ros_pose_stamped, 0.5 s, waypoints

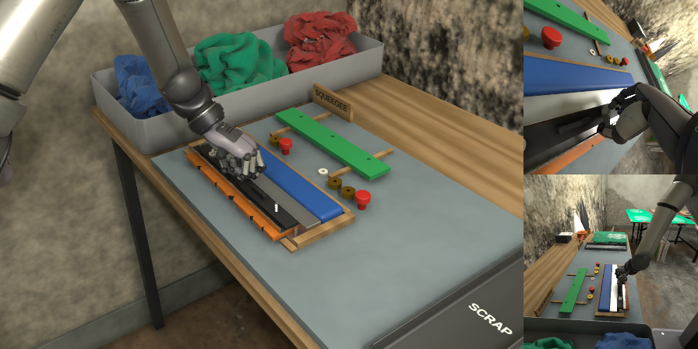R 470 -89 46, 0 0 -100, 56 -83 0, 6, tips 14 25 90, 15 50 92, 5 37 55, -8 34 50. Base. Camera 85 -756 582, 44 69 -57, 83 -55 -3
pose: {position: {x: 0.4704, y: -0.0891, z: 0.0458}, orientation: {x: 0.956, y: 0.293, z: 0.001, w: 0.002}}
gripper: {position: 0.0056}
thumb: {thumb_x: 0.0144, thumb_y: 0.0254, thumb_z: 0.0903}
index: {index_x: 0.0151, index_y: 0.0504, index_z: 0.0916}
middle: {middle_x: 0.0054, middle_y: 0.0370, middle_z: 0.0551}
ring: {ring_x: -0.0081, ring_y: 0.0340, ring_z: 0.0502}
base: {forward: 0.0000, left: 0.0000, turn_left: 0.000}

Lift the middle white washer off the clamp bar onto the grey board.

pose: {position: {x: 0.4703, y: -0.0888, z: 0.0650}, orientation: {x: 0.956, y: 0.293, z: 0.001, w: 0.002}}
gripper: {position: 0.0000}
thumb: {thumb_x: 0.0154, thumb_y: 0.0320, thumb_z: 0.0876}
index: {index_x: 0.0161, index_y: 0.0435, index_z: 0.0884}
middle: {middle_x: 0.0054, middle_y: 0.0382, middle_z: 0.0528}
ring: {ring_x: -0.0081, ring_y: 0.0350, ring_z: 0.0478}
base: {forward: -0.0001, left: 0.0001, turn_left: 0.000}
